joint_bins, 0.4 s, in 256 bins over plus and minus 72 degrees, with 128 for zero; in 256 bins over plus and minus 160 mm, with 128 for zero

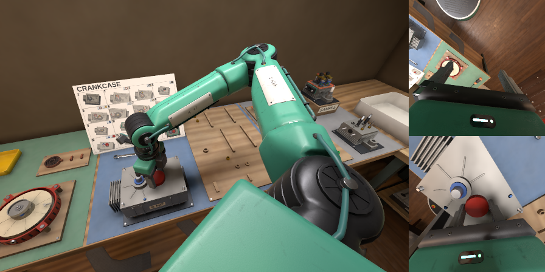R joints 101 52 -113 125 -93 75 44, 458 -217 94, 0 0 -100, 48 -88 0, 54. L joints 151 55 -124 108 126 -99 46, 465 316 428, 0 0 -100, 0 100 0, 110. Torso joints 631. Base. Head -49 42. Camera 109 -62 598, 49 -56 -67, -75 -66 0

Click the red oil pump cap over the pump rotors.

128 129 128 128 129 128 128 147 128 128 128 128 128 128 128 255 128 128 128 128 128 128
